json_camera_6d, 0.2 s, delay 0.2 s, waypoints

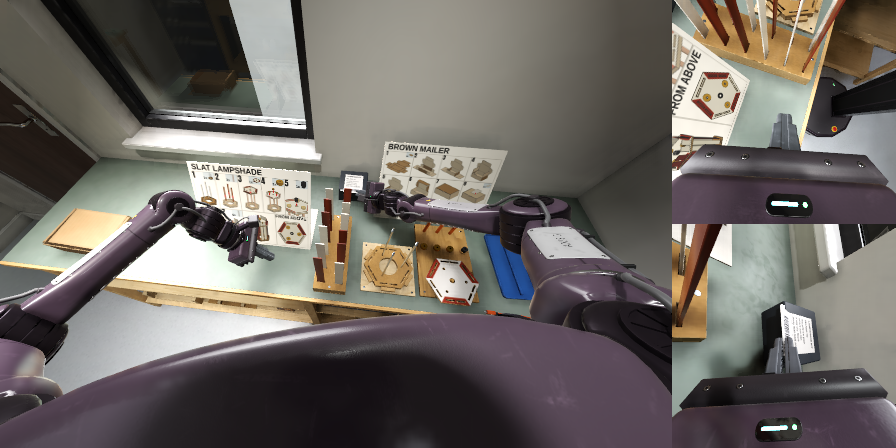R 93 -122 891, -46 -28 84, 8 -96 -27, 3. L -201 98 678, 50 47 73, 9 81 -58, 0. Base. Head -8 58. Camera 787, 0 -53 -85
{"right": {"position": [0.093, -0.122, 0.891], "rotation": [-0.886, 0.056, -0.461, 0.081, -0.959, -0.272], "gripper": 0.003}, "left": {"position": [-0.201, 0.098, 0.678], "rotation": [0.858, -0.363, -0.363, 0.095, 0.806, -0.584], "gripper": 0.000}, "base": [0.000, 0.000, 0.000], "head": [-0.140, 1.013]}

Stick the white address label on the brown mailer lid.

{"right": {"position": [0.093, -0.122, 0.886], "rotation": [-0.888, 0.051, -0.458, 0.080, -0.961, -0.263], "gripper": 0.000}, "left": {"position": [-0.201, 0.096, 0.680], "rotation": [0.859, -0.365, -0.360, 0.098, 0.806, -0.584], "gripper": 0.000}, "base": [0.000, 0.000, 0.000], "head": [-0.152, 1.005]}
